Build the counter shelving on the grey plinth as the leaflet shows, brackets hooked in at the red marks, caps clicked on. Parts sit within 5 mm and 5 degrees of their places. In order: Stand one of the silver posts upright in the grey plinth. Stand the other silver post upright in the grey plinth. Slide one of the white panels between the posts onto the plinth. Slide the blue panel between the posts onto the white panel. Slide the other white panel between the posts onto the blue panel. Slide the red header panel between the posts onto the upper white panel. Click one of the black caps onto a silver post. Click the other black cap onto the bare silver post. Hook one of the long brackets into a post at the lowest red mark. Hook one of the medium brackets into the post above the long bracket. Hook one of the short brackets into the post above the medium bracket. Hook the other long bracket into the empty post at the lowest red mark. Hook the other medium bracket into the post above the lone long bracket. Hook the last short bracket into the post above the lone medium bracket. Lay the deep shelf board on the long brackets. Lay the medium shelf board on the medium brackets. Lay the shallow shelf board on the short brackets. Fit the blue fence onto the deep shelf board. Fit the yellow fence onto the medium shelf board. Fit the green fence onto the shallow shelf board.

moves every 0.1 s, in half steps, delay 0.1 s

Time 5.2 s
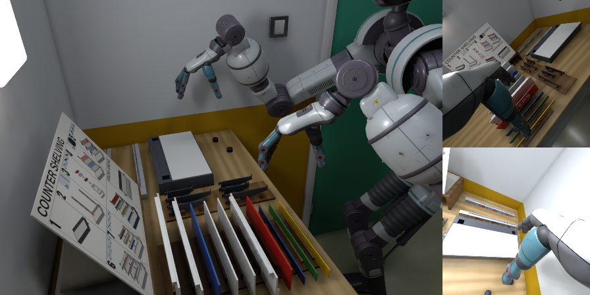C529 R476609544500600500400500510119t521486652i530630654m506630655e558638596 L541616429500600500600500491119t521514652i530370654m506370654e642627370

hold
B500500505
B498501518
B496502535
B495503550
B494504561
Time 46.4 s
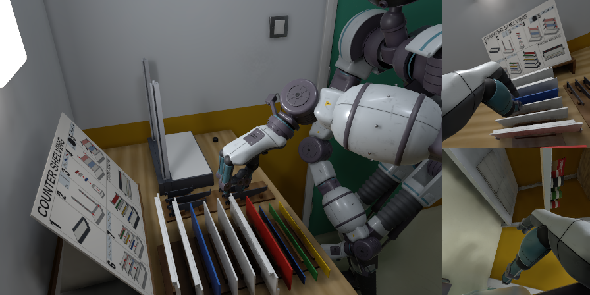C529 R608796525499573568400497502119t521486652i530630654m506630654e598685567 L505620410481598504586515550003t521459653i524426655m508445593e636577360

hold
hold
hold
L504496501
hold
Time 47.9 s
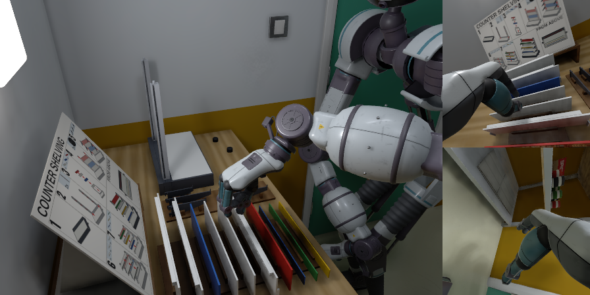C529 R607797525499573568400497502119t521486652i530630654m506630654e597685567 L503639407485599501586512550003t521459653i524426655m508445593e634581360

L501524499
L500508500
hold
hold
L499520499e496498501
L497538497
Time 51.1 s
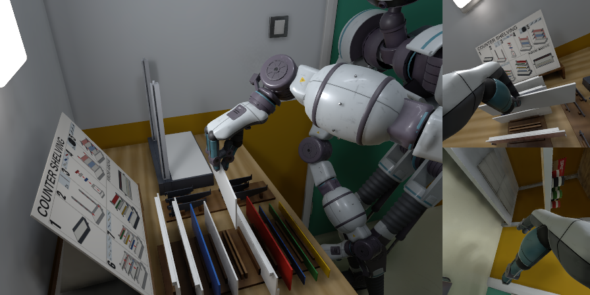C529 R607797525499573569400497502119t521486652i530630654m506630654e597685567 L493609426485599503587512547000t521450652i525434654m509445580e613573366

L462438581500504500500e422474537
L461442580500504500500
L461440580501504501500
L461442580
L461440580501502501500e426466553
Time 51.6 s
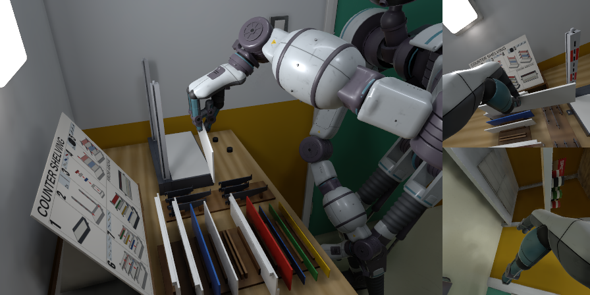C529 R607797525499573569400497502119t521486652i530630654m506630654e598684566 L483592448486599504589511544000t521450652i525434654m509444578e591567378

L461438583e430462554
L462438581e430460563
L461436580
L461440580500502500500
L461446580500502500500
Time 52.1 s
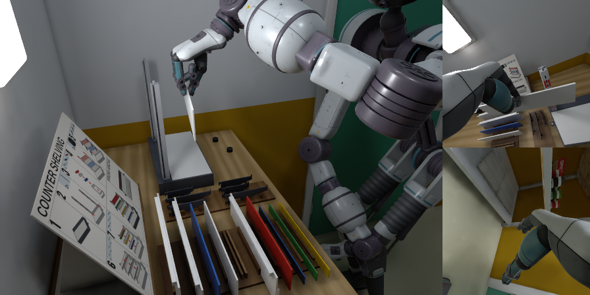C529 R607797525499573568400497502119t521486652i530630654m506630654e598684567 L471576471486599505589511544000t521450652i525434654m509444578e572556395

L461438580e447460571
L459440581e451454576
L461440583e452458580
L459440581e456460584
L452446580499498501500e459460590
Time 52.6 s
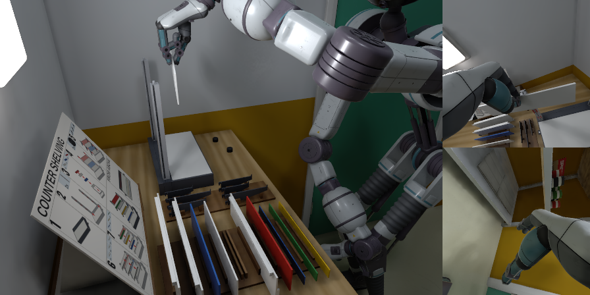C529 R607797525499573568400497502119t521486652i530630654m506630654e597685567 L460559493486599505590511543000t521450652i525434654m509444578e557545417

L445450578496496501500t510455474e460456603
L438454577494494500500e461456615
L431468575493492501500e464468621
L432482571491492503500e470472621
L440506561493492501500e476490607
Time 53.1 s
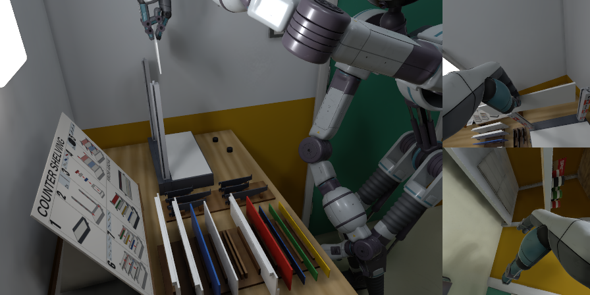C529 R607796525499573568400497502119t521486652i530630654m506630654e597685567 L443547514487599500587512547000t521450652i525434654m509444578e547535448

L461526540496494501500e483506566
L483534517e491514520
L496526501
L499508496500500503500
L501500499
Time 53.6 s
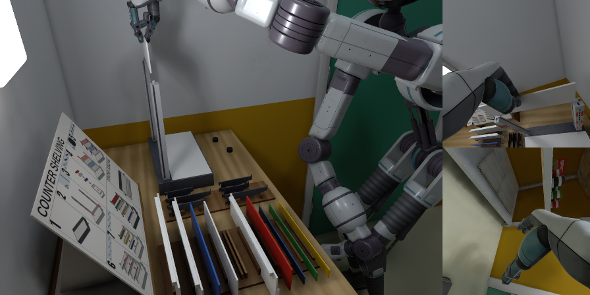C529 R607797525499573569400497502119t521486652i530630654m506630654e597685567 L436553521487599497586513550000t521450652i525434654m509444578e544537457

hold
L500502503
L501512501497496500500
L503522503497494500500
L503522503
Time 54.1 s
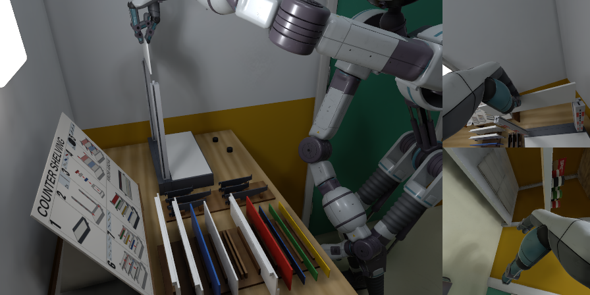C529 R607797525499573568400497502119t521486652i530630654m506630654e597685567 L437555521487599495585514551000t521450652i525434654m509444578e544538457

L501516499
L500508497500498500500
L497504497
L496502501500498500500
L496504501500496500500
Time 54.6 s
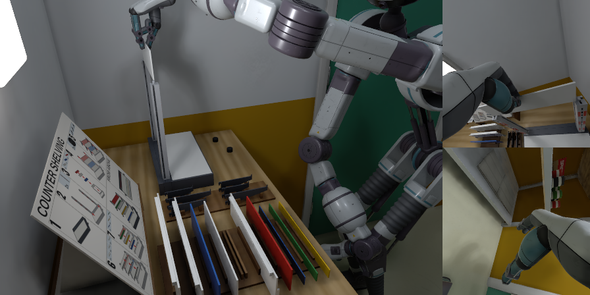C529 R607797525499573568400497502119t521486652i530630654m506630654e597685567 L436558521486599495584514553000t521450652i525434654m509444578e544539457

L499508504503498500500
L501512504504502501500
L500510500504504501500
L497504497
L496500499500504500500
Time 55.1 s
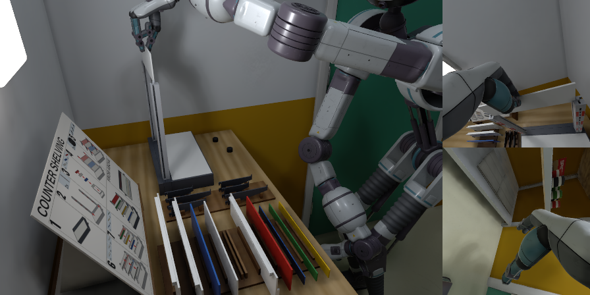C529 R607797525499573568400497502119t521486652i530630654m506630654e597685567 L436561522486599497584514553000t521450652i525434654m509444578e543541456

L497500500500504500500
L500502500501500501500
L503502500
L504502499503498500500
hold
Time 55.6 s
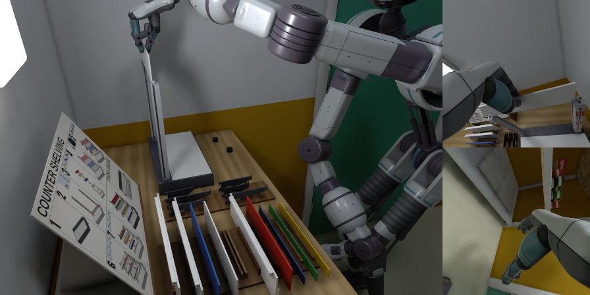C529 R607797525499573568400497502119t521486652i530630654m506630654e597685567 L436561522485599498584514552000t521450652i525434654m509444578e543542455

L501506499
L501510496
L499508496
hold
L500500500
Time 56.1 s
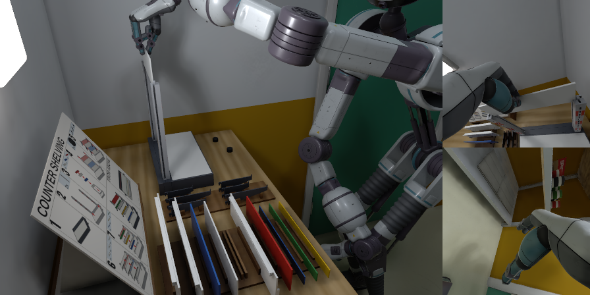C529 R607797525499573568400497502119t521486652i530630654m506630654e597685567 L436563521485599499584513553000t521450652i525434654m509444578e543543454

hold
L500500500501500501500
L500500500
hold
L500502500
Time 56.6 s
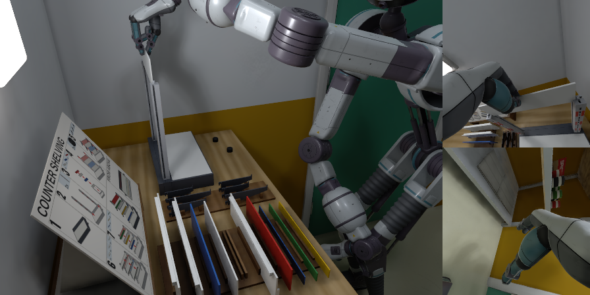C529 R607797525499573568400497502119t521486652i530630654m506630654e597685567 L436563521485599499584513553000t521450652i525434654m509444578e543543453

L501520501t511455474e500502494
L501542501
L500564500
L499582499
L499592499e493544484
